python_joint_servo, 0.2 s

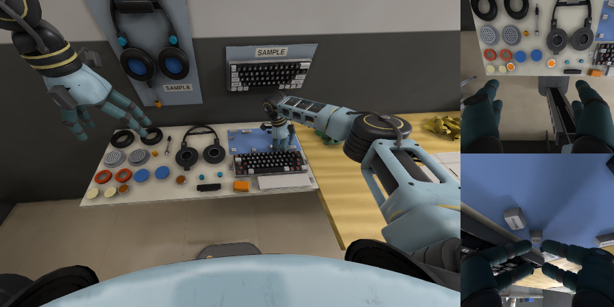R joints 77 28 -97 60 -102 100 -108, 516 -283 13, -29 -38 -88, 80 -60 0, 11, tips 19 -14 109, 19 13 109, -19 14 109, -19 -14 109. L joints 122 61 -95 114 -66 104 -35, 396 240 302, 0 0 -100, 0 -100 0, 112, tips 19 66 131, 19 -66 131, -19 -66 131, -19 66 131. Torso joints 719. Camera 126 -5 558, 57 -4 -82, -8 -100 0
right.servo_j([1.352, 0.483, -1.698, 1.052, -1.786, 1.742, -1.893])
right.gripper.move(0.011)
right.move_thumb(0.019, -0.014, 0.109)
right.move_index(0.019, 0.013, 0.109)
right.move_middle(-0.019, 0.014, 0.109)
right.move_ring(-0.019, -0.014, 0.109)
left.servo_j([2.130, 1.073, -1.663, 1.992, -1.159, 1.821, -0.611])
left.gripper.move(0.112)
left.move_thumb(0.019, 0.066, 0.131)
left.move_index(0.019, -0.066, 0.131)
left.move_middle(-0.019, -0.066, 0.131)
left.move_ring(-0.019, 0.066, 0.131)
torso.move(0.719)

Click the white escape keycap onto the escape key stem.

right.servo_j([1.352, 0.484, -1.698, 1.053, -1.786, 1.741, -1.892])
right.gripper.move(0.002)
right.move_thumb(0.019, -0.009, 0.109)
right.move_index(0.019, 0.008, 0.109)
right.move_middle(-0.019, 0.009, 0.109)
right.move_ring(-0.019, -0.009, 0.109)
